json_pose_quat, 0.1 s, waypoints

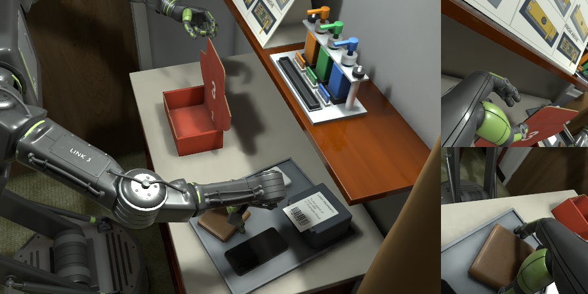R 476 -305 826, -3 1 -100, -56 83 2, 96, tips 15 -12 123, 24 106 124, 6 106 125, -10 40 66, -22 39 60. L 563 200 1042, -2 -97 -25, -100 2 1, 34, tips 15 -22 124, 23 -71 125, 6 -72 126, -10 -40 66, -22 -39 59. Base. Camera 262 -930 1781, 21 66 -72, 96 -29 1
{"right": {"position": [0.476, -0.305, 0.826], "rotation": [0.011, 0.291, -0.957, -0.009], "gripper": 0.096, "thumb": [0.015, -0.012, 0.123], "index": [0.024, 0.106, 0.124], "middle": [0.006, 0.106, 0.125], "ring": [-0.010, 0.040, 0.066], "little": [-0.022, 0.039, 0.060]}, "left": {"position": [0.563, 0.200, 1.042], "rotation": [0.439, 0.556, -0.563, 0.425], "gripper": 0.034, "thumb": [0.015, -0.022, 0.124], "index": [0.023, -0.071, 0.125], "middle": [0.006, -0.072, 0.126], "ring": [-0.010, -0.040, 0.066], "little": [-0.022, -0.039, 0.059]}, "base": [0.000, 0.000, 0.000]}

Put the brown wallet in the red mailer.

{"right": {"position": [0.477, -0.305, 0.827], "rotation": [0.011, 0.290, -0.957, -0.009], "gripper": 0.088, "thumb": [0.015, 0.004, 0.124], "index": [0.024, 0.094, 0.125], "middle": [0.006, 0.094, 0.125], "ring": [-0.010, 0.040, 0.067], "little": [-0.021, 0.039, 0.060]}, "left": {"position": [0.562, 0.200, 1.043], "thumb": [0.015, -0.023, 0.124], "middle": [0.006, -0.072, 0.125], "little": [-0.021, -0.039, 0.059]}, "base": [0.000, 0.001, 0.000]}
